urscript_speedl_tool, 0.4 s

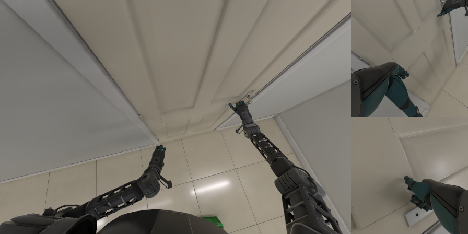R 456 761 392, 21 52 83, -50 -67 54, 0, tips 65 96 79, 22 43 69, 5 45 66, -12 46 66. L -79 729 20, 0 100 0, -11 0 -99, 96, tips 15 12 123, 21 -106 124, 4 -106 125, -13 -107 122. Base. Camera 1710, 0 93 36, 100 0 0

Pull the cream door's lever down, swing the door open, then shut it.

speedl(in_tool([0.019, 0.036, -0.035, 0.07, 0.41, 0.47]), a=5) # right
rq_move(255) # right
set_thumb([0.000, 0.000, 0.000]) # right
set_index([0.000, 0.000, 0.000]) # right
set_middle([0.000, 0.000, 0.000]) # right
set_ring([0.000, 0.000, 0.000]) # right
speedl(in_tool([0.000, 0.000, 0.000, 0.00, 0.00, 0.00]), a=5) # left
rq_move(0) # left
set_thumb([0.000, 0.000, 0.000]) # left
set_index([0.000, 0.000, 0.000]) # left
set_middle([0.000, 0.000, 0.000]) # left
set_ring([0.000, 0.000, 0.000]) # left
set_base([0.000, 0.000, 0.000])
